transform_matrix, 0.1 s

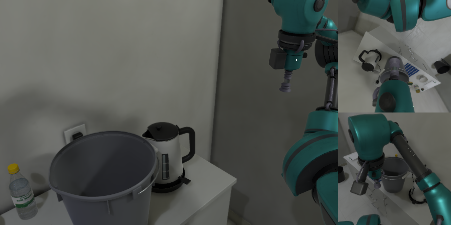R 160 -225 1323, 0 0 -100, 0 100 0, 40. Camera 459 336 1600, -7 -87 -49, -100 8 -1
matrix: -1.000 0.000 0.001 0.160 0.000 1.000 0.001 -0.225 -0.001 0.001 -1.000 1.323; gripper: 0.040

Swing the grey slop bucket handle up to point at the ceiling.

stay
